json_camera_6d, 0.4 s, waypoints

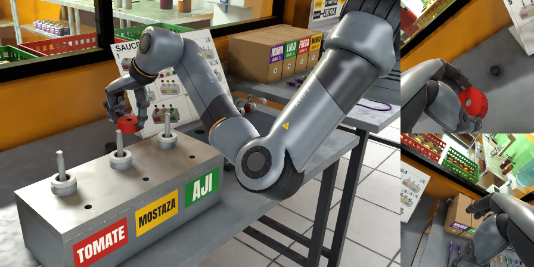R 346 -502 1258, -2 91 42, -49 -38 79, 96, tips 17 -13 122, 29 106 123, 6 107 125, -18 107 121. L -171 -34 966, -3 90 43, 86 24 -45, 49, tips 16 -14 124, 26 -79 125, 6 -79 124, -13 -42 57. Base. Camera 543, 3 -90 -43
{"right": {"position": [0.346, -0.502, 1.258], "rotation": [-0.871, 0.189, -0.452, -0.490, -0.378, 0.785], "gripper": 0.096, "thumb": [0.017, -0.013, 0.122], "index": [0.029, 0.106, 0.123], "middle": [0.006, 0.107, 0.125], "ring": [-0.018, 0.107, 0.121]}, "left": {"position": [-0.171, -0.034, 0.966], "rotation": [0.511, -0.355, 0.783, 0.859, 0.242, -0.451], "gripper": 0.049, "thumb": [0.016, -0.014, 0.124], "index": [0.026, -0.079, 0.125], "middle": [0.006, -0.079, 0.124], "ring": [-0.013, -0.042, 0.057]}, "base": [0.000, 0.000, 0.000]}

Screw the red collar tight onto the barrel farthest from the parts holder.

{"right": {"position": [0.346, -0.502, 1.258], "rotation": [-0.872, 0.190, -0.452, -0.490, -0.379, 0.785], "gripper": 0.096, "thumb": [0.017, -0.013, 0.122], "index": [0.029, 0.106, 0.124], "middle": [0.006, 0.107, 0.125], "ring": [-0.018, 0.107, 0.121]}, "left": {"position": [-0.206, -0.053, 0.824], "rotation": [0.488, -0.362, 0.795, 0.873, 0.228, -0.432], "gripper": 0.034, "thumb": [0.018, -0.030, 0.122], "index": [0.025, -0.070, 0.124], "middle": [0.006, -0.071, 0.123], "ring": [-0.013, -0.042, 0.057]}, "base": [0.000, 0.000, 0.000]}
